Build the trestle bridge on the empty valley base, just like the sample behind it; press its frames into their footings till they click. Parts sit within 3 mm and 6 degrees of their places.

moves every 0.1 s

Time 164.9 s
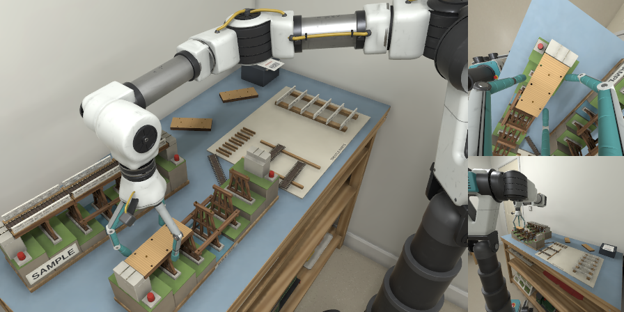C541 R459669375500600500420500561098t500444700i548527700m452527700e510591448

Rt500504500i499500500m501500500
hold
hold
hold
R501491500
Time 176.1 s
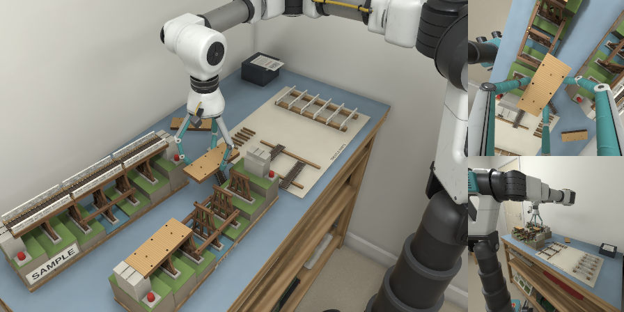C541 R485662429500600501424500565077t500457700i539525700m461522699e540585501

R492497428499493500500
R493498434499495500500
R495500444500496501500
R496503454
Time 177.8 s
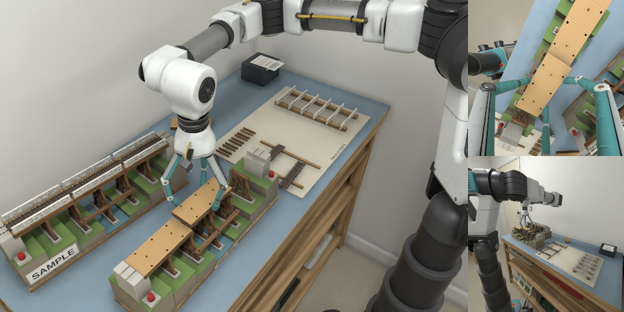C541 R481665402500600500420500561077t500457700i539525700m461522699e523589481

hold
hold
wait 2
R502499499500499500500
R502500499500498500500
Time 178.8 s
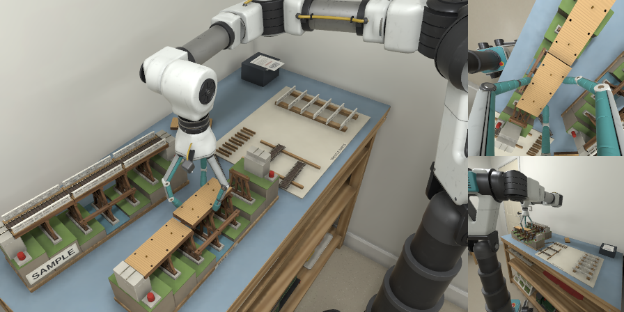C541 R482666403500600500419500558077t500457700i539525700m461522699e523590481

R501503498
R500502498
R501502499
R501502499
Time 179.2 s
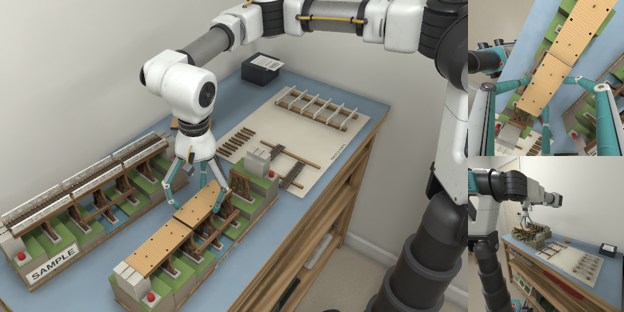C541 R481667403500600500419500558077t500457700i539525700m461522699e523590481

R501503499
R501503499
R501503499
R501502499
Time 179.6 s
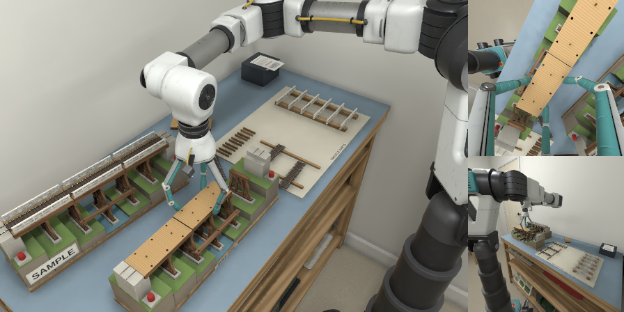C541 R481669403500600500419500558077t500457700i539525700m461522699e523591481

hold
R502500499
hold
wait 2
Rt500490500i509505500m492505500
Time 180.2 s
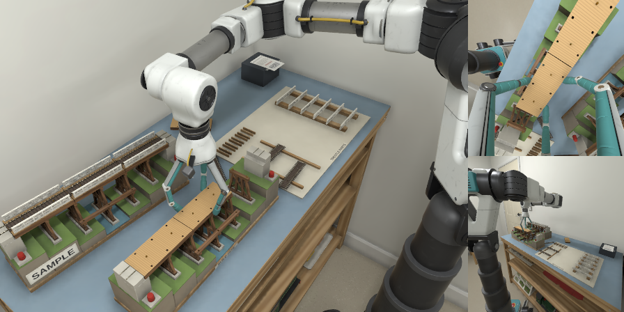C541 R481669403500600500419500558077t500457700i539525700m461522699e523591481

Rm491505500
R501499499t500490500i509505500m491505500
Rt500495500i503501500
Rt500500499i499499500m500501500
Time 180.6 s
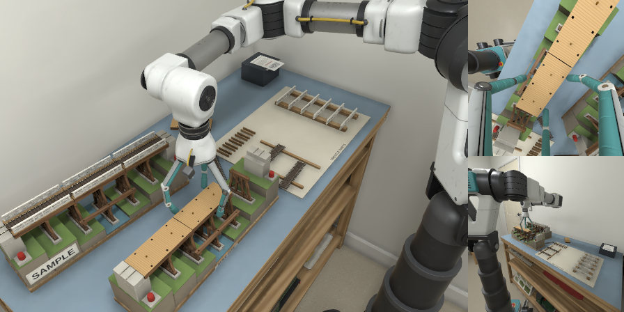C541 R481669403500600500419500558096t500447699i547529700m452528699e523591481

R501499499t500502500i498498500m501500500
Ri498498499
Rm501499500
Rt500501500
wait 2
R501491499
R501483501
R500475510
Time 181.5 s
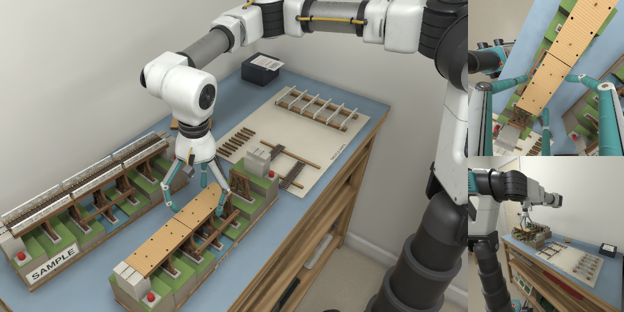C541 R481668403500600500419500558094t500448700i546527699m453527699e523591481

R499474522500501500500
R496477539500504500500
R495483553500508500500
R493488564500512500500e530491539
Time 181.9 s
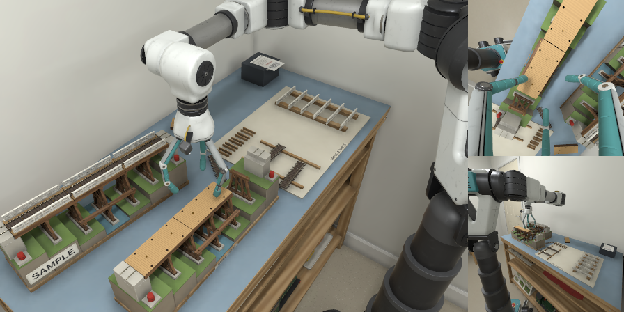C541 R480661413500600500421500561094t500448700i546527699m453527699e528587488

R492491569500515500500e533492539
R492492572500517500500e535492538
R492492573500517500500e535494535
R492493574500518500500e533494531
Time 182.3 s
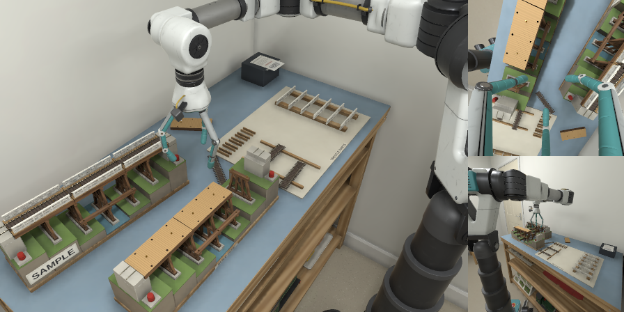C541 R477658435500600499432500574094t500448700i546527699m453527699e539584500

R492494573501518500500
R492496573501518500500
R493500573501518500500
R493508572500518500500
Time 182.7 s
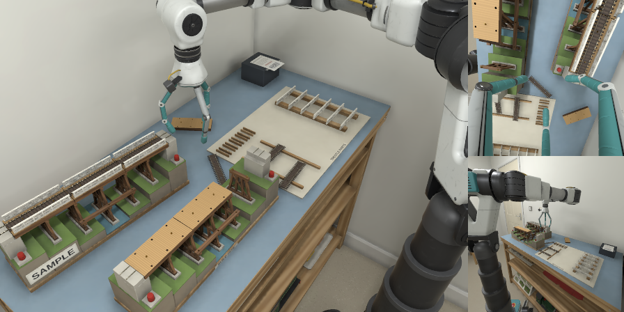C541 R474657459500600499448500586094t500448700i546527699m453527699e549583509

R493517570500518500500
R493526567501518500500
R493532565501517500500
R493536564501517500500
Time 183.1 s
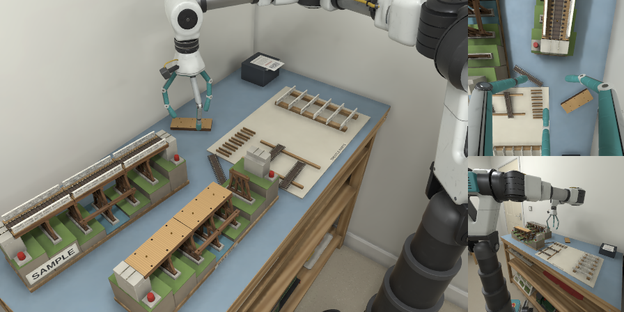C541 R472664481501600499466501594094t500448700i546527699m453527699e555585513

R493538563501517500500
R493538563501518501500
R494538563501518501500e498511498
R494537562501518501500e494512495
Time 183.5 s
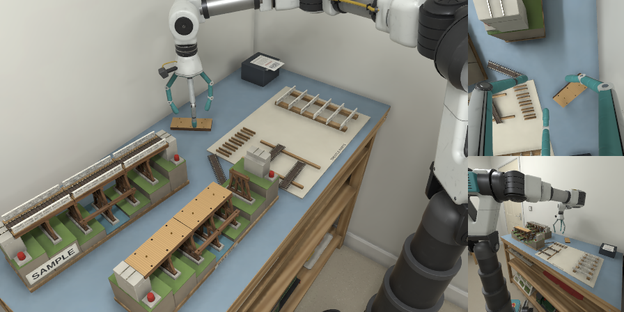C541 R469677501501600499485501599094t500448700i546527699m453527699e557588513

R494537561501517501500e490513492
R495535557501515501500
R495533552501512501500
R496529544
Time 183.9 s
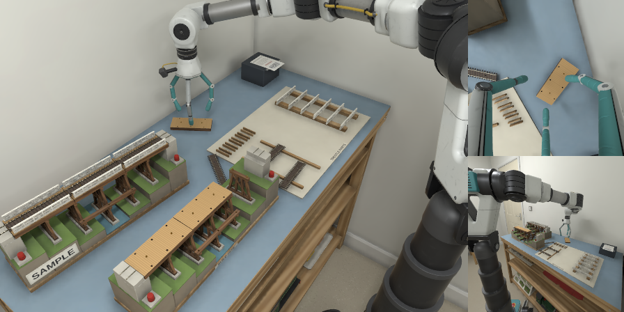C541 R467689520501600499502501600094t500448700i546527699m453527699e553592511

R497525534501504501500
R499521522
R500516511
R501510504
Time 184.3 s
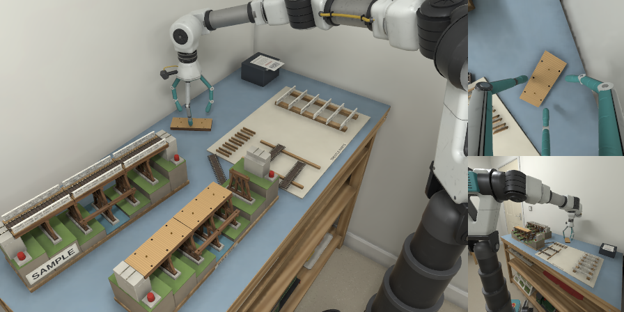C541 R466697530501600499505501600094t500448700i546527699m453527699e549597507

hold
hold
R502499498
hold
hold
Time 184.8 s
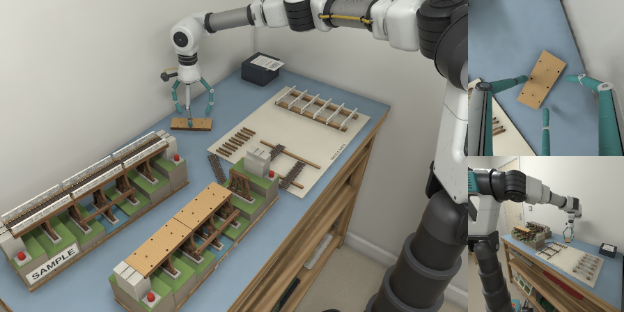C541 R466699530500600500505500600094t500448700i546527699m453527699e549598507

hold
hold
R503497498
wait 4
R501499498
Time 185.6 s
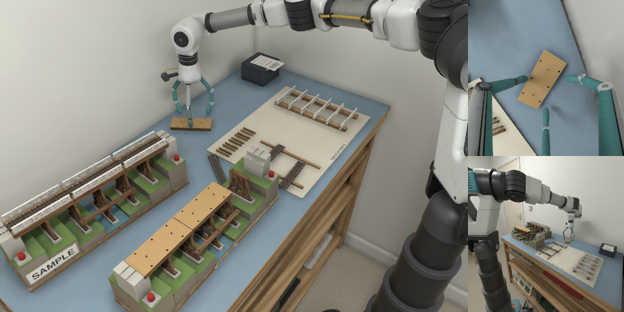C541 R466698530500600500505500600094t500448700i546527699m453527699e549597507

R500500496
R500502494500501500500
R499503493
R500504494
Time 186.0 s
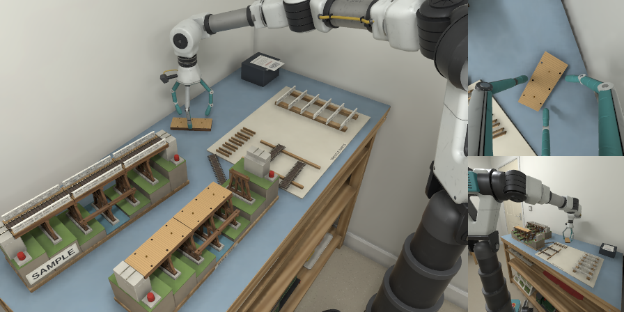C541 R466700529500600500506500600094t500448700i546527699m453527699e549598506

R500505496
R501505497
R501505498
R502505498
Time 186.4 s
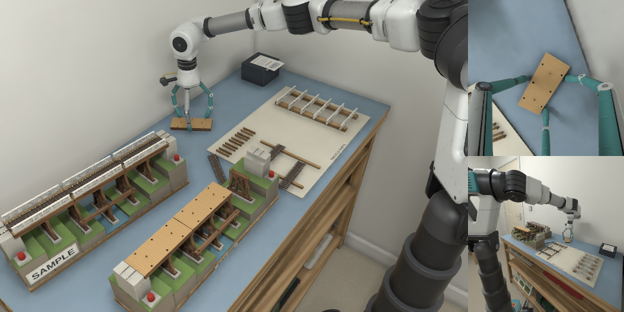C541 R465702528500600500506500600094t500448700i546527699m453527699e548599505

R502505499
hold
hold
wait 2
Rt500510499i493495500m508496500
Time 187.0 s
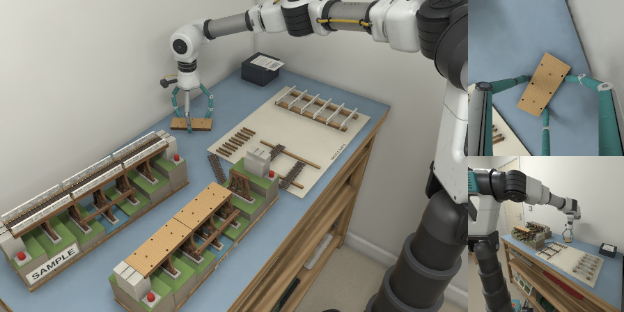C541 R465703528500600500506500600094t500448700i546527699m453527699e548600505

hold
Rt500509500
Rt500506500i496497500m504497500
Ri495496501m504495500
Ri495495501m505493500
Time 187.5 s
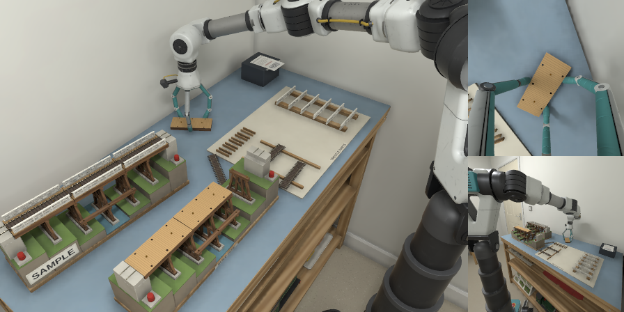C541 R465703528500600500506500600078t500456699i539524700m461524700e548600505

Ri496494500m506492499
Ri496493499m505492499
Rt500506500i497493499m504492499
hold
hold
